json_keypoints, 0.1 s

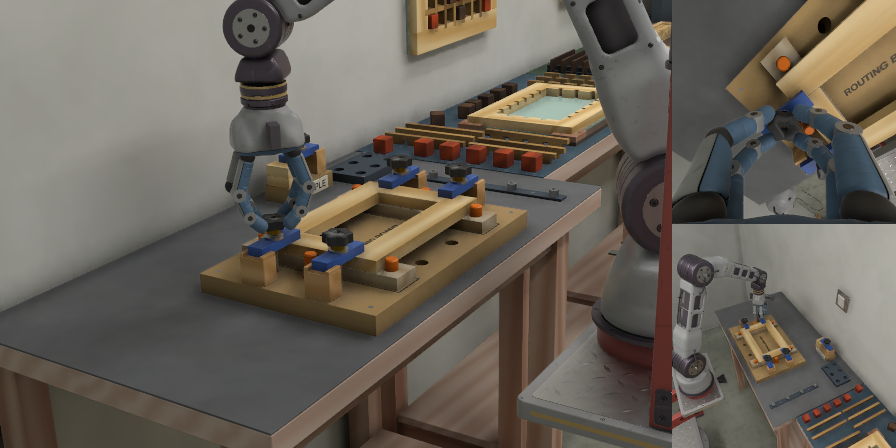R 763 208 79, 0 0 -100, -63 -77 0, 19, tips 18 -17 147, 18 18 147, -18 18 147, -18 -18 146. Base. Camera -60 1215 531, 55 -77 -34, -82 -57 -5
{"arm": {"points": [762.8, 207.0, 198.9, 775.0, 222.7, 78.9, 750.1, 192.5, 78.8], "thumb": [18.5, -17.2, 146.9], "index": [18.4, 18.0, 146.7], "middle": [-18.4, 17.7, 146.5], "ring": [-18.4, -17.9, 146.3]}, "base": [0.0, 0.0, 0.000]}

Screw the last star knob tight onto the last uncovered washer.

{"arm": {"points": [763.0, 207.2, 199.2, 766.8, 231.1, 79.2, 758.2, 184.0, 79.1], "thumb": [18.5, -24.2, 146.9], "index": [18.4, 23.0, 146.7], "middle": [-18.4, 23.7, 146.5], "ring": [-18.4, -23.9, 146.3]}, "base": [0.1, 0.0, 0.000]}
